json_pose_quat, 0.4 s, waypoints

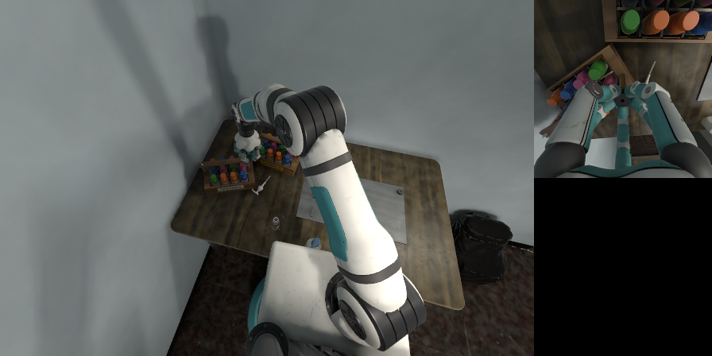R 554 392 163, 0 0 -100, -91 -42 0, 20, tips 0 -18 147, 16 -5 146, 11 14 146, -11 15 147, -19 -6 146. Base. Camera 9 203 923, 51 10 -86, 20 -98 0
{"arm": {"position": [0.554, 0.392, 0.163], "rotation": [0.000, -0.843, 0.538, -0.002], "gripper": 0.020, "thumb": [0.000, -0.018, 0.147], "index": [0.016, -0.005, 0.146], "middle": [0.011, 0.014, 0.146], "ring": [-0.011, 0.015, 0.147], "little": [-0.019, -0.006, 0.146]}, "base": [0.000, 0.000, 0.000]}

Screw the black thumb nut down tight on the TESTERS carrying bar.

{"arm": {"position": [0.554, 0.392, 0.162], "rotation": [-0.001, -0.574, 0.819, -0.002], "gripper": 0.005, "thumb": [0.000, -0.004, 0.140], "index": [0.000, 0.000, 0.136], "middle": [0.000, 0.001, 0.137], "ring": [0.001, -0.003, 0.136], "little": [-0.003, 0.000, 0.137]}}
